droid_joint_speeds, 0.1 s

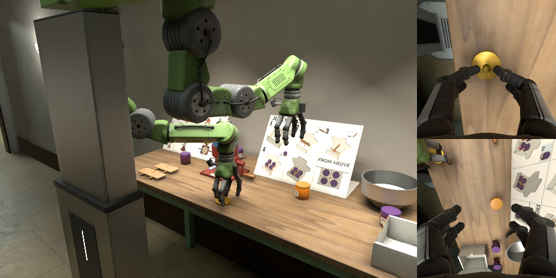R joints 9 -7 78 39 57 -144 55, 526 -267 1030, 0 0 -100, 99 -11 0, 90, tips 19 -53 147, 18 53 147, -18 53 147, -18 -53 147. L joints -48 -11 47 51 34 -106 -98, 346 -101 811, -1 0 -100, 100 1 -1, 23, tips 18 20 147, 18 -19 147, -18 -48 147, -18 47 146. Torso joints 807. Base. Camera -495 -734 1344, 73 62 -27, 64 -77 -3

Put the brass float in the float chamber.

[0.00, 0.00, 0.00, 0.00, 0.00, 0.00, 0.00, 0.28, 0.000, 0.000, 0.000, 0.000, 0.000, 0.000, 0.000, 0.000, 0.000, 0.000, 0.000, 0.000, -0.01, 0.01, 0.00, -0.01, 0.00, 0.00, 0.01, 0.82, 0.000, 0.000, 0.000, 0.000, 0.000, 0.000, 0.000, 0.000, 0.000, 0.000, 0.000, 0.000, 0.000, 0.000, 0.000, 0.00]
